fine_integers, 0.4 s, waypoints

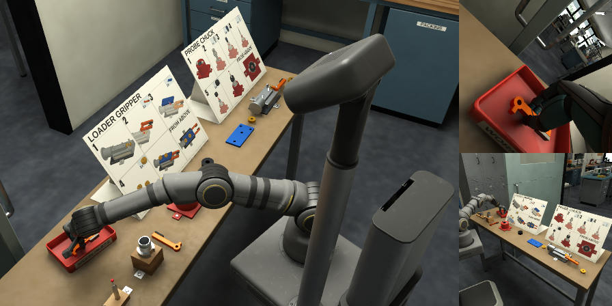R 519 433 17, 1 -7 -100, 100 5 0, 11, tips 13 26 105, 18 49 106, 3 50 105. Base. Camera -311 681 1048, 52 -53 -67, -71 -71 1
51861,43264,1713,21292,22326,-730,1070,1270,2629,10499,1791,4893,10578,311,5024,10490,0,0,0

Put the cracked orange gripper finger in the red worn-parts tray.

51874,43275,3968,20828,23417,-169,2314,1269,1977,10491,1799,5870,10575,310,5786,10479,0,5,1
